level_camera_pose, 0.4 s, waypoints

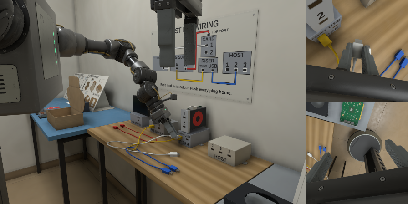R 44 -3 346, 0 100 0, -41 0 -91, 110. L 84 300 823, 53 82 -23, -25 -11 -96, 20. Camera 375, 0 19 98, 100 2 0
R511499336500600500459500409110 L521575456553582477475489404020

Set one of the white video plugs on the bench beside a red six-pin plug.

R511499337 L504573468531594488532478408000
